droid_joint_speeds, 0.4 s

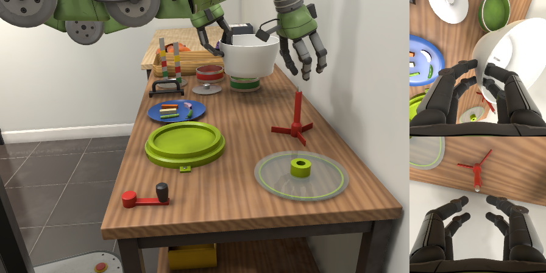R joints -2 30 41 35 147 104 59, 729 -173 172, 34 1 -94, -1 100 0, 31, tips 18 -24 146, 18 23 147, -18 23 147, -18 -23 147. L joints -10 8 41 74 134 125 -39, 621 112 171, 37 -3 -93, 92 -8 37, 0, tips 18 6 145, 18 -6 146, -18 -6 146, -18 6 146. Torso joints 739. Base. Camera 264 -887 410, 25 86 -44, 95 -30 -5

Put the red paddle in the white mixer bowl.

[0.00, -0.02, -0.07, 0.02, 0.05, -0.10, 0.04, 0.75, 0.000, 0.000, 0.000, 0.000, 0.000, 0.000, 0.000, 0.000, 0.000, 0.000, 0.000, 0.000, 0.00, 0.00, 0.00, 0.00, 0.00, 0.00, 0.00, 1.00, 0.000, 0.000, 0.000, 0.000, 0.000, 0.000, 0.000, 0.000, 0.000, 0.000, 0.000, 0.000, 0.000, 0.000, 0.000, 0.000]
